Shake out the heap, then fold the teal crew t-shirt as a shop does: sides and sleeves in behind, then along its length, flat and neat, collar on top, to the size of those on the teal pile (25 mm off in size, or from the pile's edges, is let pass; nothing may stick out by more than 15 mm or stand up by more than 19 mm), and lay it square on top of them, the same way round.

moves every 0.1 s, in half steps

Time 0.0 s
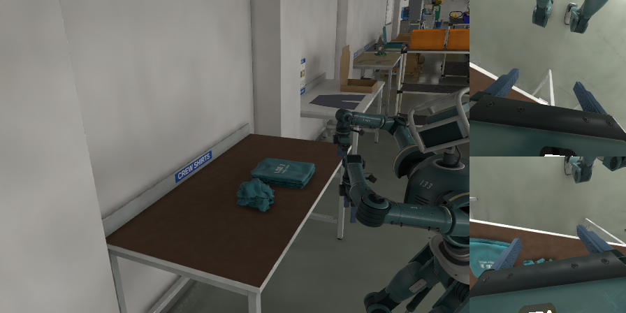C521 R619687694500600500495500400110e690653711 L604704595500600500494500400110e599657520

hold
B502499498
B509495494
B518489487
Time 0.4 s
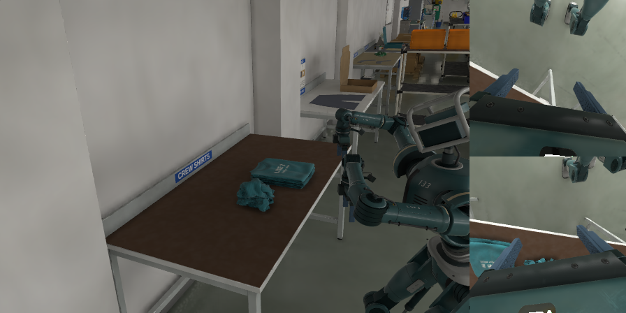C521 R619687695500600500494500400110e689653711 L604703596500600500494500400110e597657522

B527483481
B535477475
B542473470
B547469465
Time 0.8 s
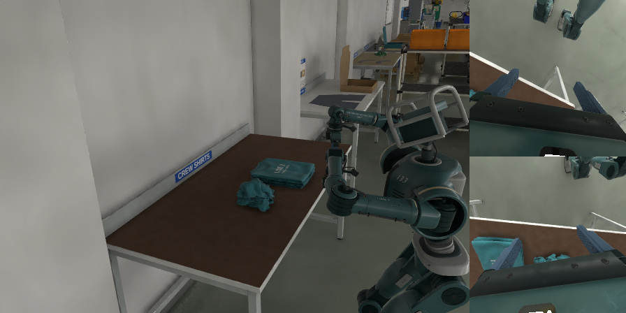C521 R613687712500600500486500401110e685653721 L590704615500600500485500401110e580657538

B552466461
B555464459
B556463458
B557462458
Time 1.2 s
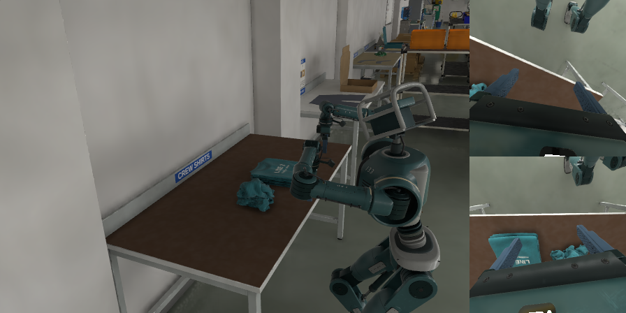C521 R607687738500600500474500404110e681653737 L572704645500600500473500404110e554657569

B557463458
B554464460
B551467462
B546470466
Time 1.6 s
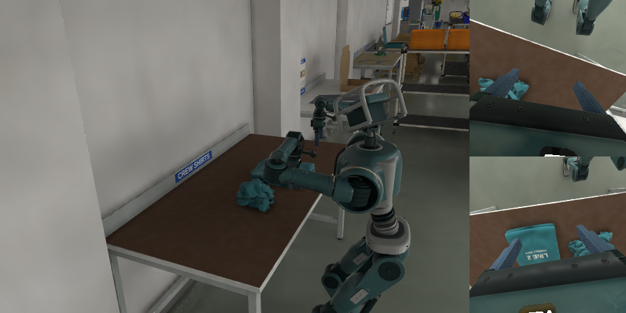C521 R605687763500600499463499407110e678653754 L559704675500600500462500407110e532657602

B540474471
B532479476
B525484482
B516490488
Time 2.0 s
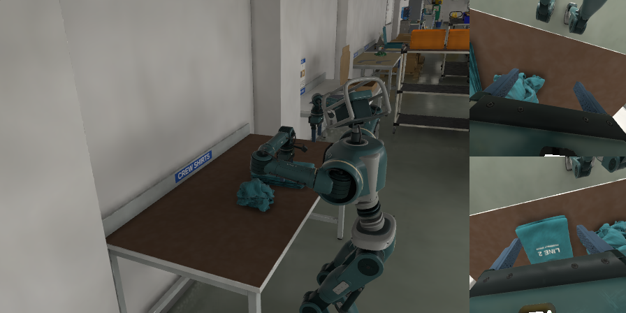C521 R605688778500600499457499410110e677653765 L554704693500600500456500410110e520657624

B508496494
hold
hold
hold
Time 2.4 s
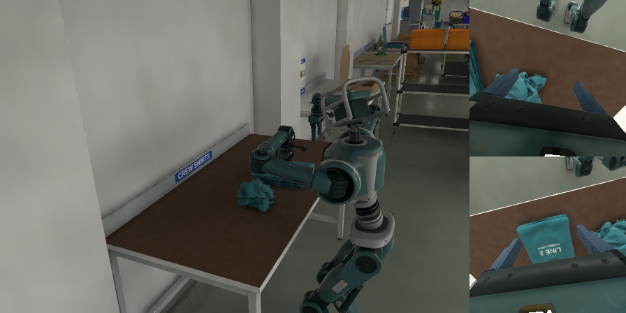C521 R605687778500600500456500410110e677653767 L553704694500600500456500410110e519657627

hold
hold
hold
R483508493500514500500e491486501 L491496482
R466516487500530500495e481466500 L481494467
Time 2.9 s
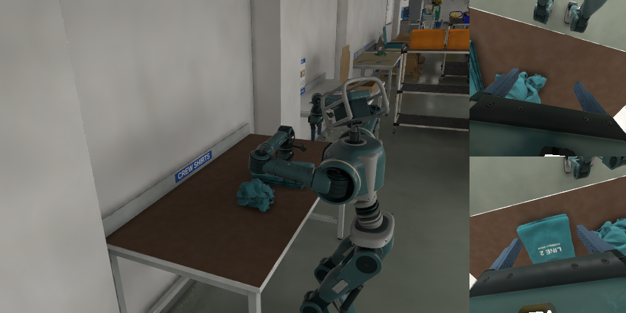C521 R604688778500600500453499412110e676651767 L553703693500600500456500410110e518657626

R457520484500536500500e472460502 L474492456
R457518484500536500495 L476492457
R459518485500536500500 L477490459
R459518485499536502497 L477492459
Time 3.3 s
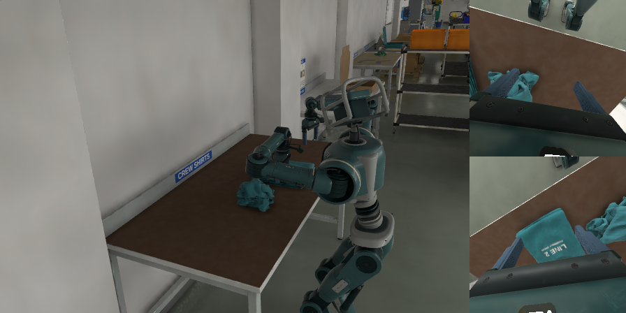C521 R595692775501600500431500428103e670642767 L548702684500600500456501410110e515656616

R457518482499536502500 L476492457
R457518484500536500500 L476492457
R457518484500536500500 L475492459
R459518485499536502495 L477492459
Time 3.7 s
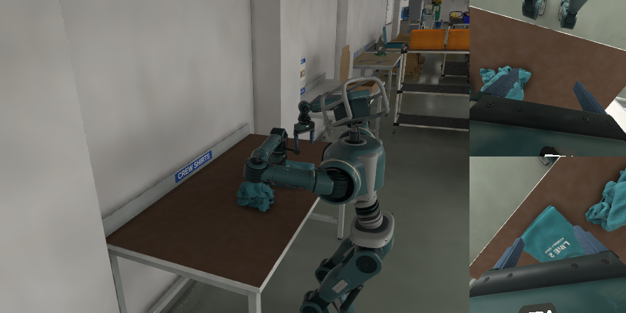C521 R586696772501600500414501449100e660634766 L542700675500600500456501410110e513657606

R459520485499536502500 L477492459
R459520485500536500500 L477490459
R459520483500536500500 L476492457
R459518485501536503495 L476492457
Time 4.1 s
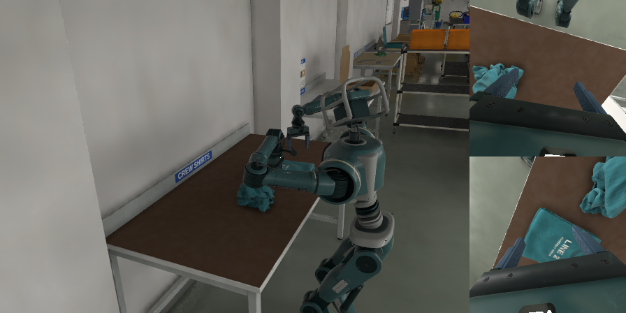C521 R578700769501600500405501470095e650628765 L538698667500600500456501410110e513658596

R459518485499536502500 L478492457
R459520485500534500497 L477492459
R459524485500534500500 L475492459499496502500
R461526485500536500497e454500498 L474494456499492502500
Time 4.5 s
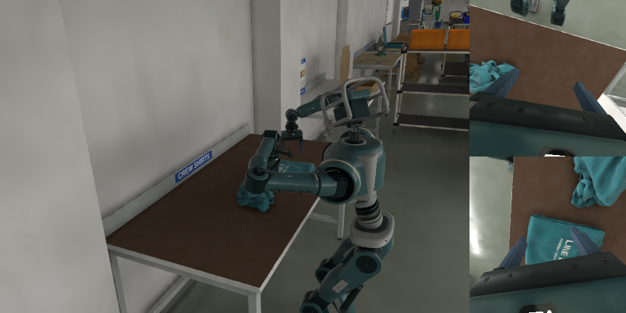C521 R569704766501600500400501496087e639624763 L533696658500600500456501410110e513658586

R462528486499536502500e458512506 L475494454500488500500e512498447
R460528487499536502496e460518508 L475494454498488499500
R460528487500534500500e458518508 L475494454498488499500
R460530487500534500497e458520508 L475494454500488500500
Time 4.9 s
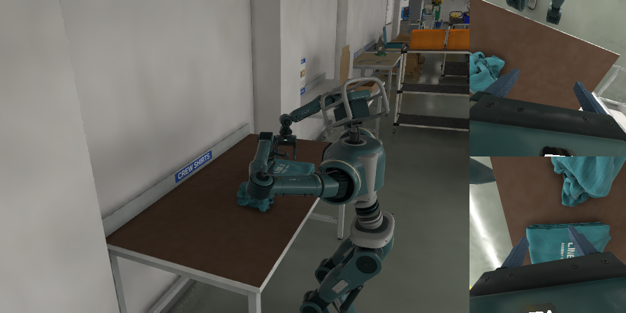C521 R560711762501600499403501526080e629627764 L527695647500600500465500406110e516659575

R461528485502536501500e458520506 L475494454500488500500
R461528485502536501497e459522504 L473494452500488500500
R461528485499536502500e461524504 L473494454500488500500
R460528487499536502497e460524502 L475494454500488500500
